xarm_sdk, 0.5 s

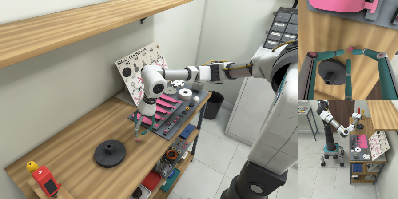R 505 8 859, 19 18 -97, -94 33 -13, 23, tips 0 -18 200, 15 10 200, -15 10 199. Base. Camera 95 470 1544, 47 -63 -61, -80 -60 0
arm.set_servo_cartesian([505.4, 7.9, 858.8, -172.6, 13.1, -107.6])
arm.set_gripper_position(114)
arm.move_thumb(0.0, -18.1, 199.6)
arm.move_index(15.4, 9.8, 199.7)
arm.move_middle(-15.2, 9.8, 199.4)
base.move(0.0, 0.0, 0.0)

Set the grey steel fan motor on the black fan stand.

arm.set_servo_cartesian([498.4, 3.2, 849.1, -153.4, 37.5, -95.4])
arm.set_gripper_position(108)
arm.move_thumb(0.0, -17.1, 199.7)
arm.move_index(15.4, 9.3, 199.6)
arm.move_middle(-15.3, 8.8, 199.4)
